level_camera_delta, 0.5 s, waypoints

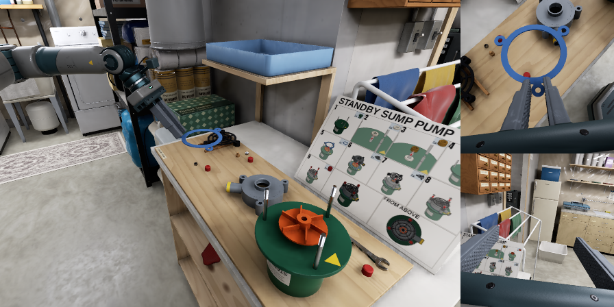R 235 -46 39, 74 7 66, 66 3 -75, 128. L -163 319 687, 57 82 -8, -15 0 -99, 21. Base. Camera 491, -1 50 87, 100 1 0

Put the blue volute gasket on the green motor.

R500500500 L613442332500521500479 B500500500
